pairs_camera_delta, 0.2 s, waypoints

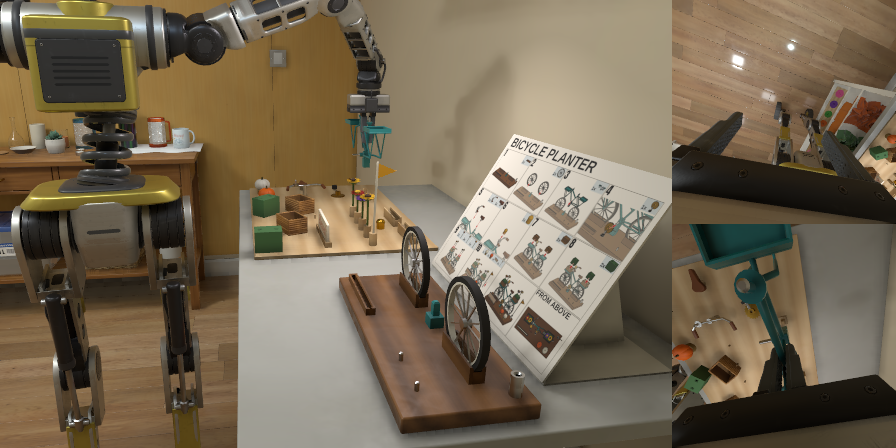R 88 -240 1484, -1 95 30, 98 -4 17, 7. L -774 -400 1311, -1 95 30, 96 -8 28, 110. Base. Camera 404, 1 -95 -30

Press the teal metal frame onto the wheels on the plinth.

R: position x=+0 y=+0 z=+0 rotation rx=-0.6 ry=+0.1 rz=+0.2 grip=-7 | L: position x=+0 y=+0 z=+0 | base forward=+0 left=+0 turn_left=+0.0
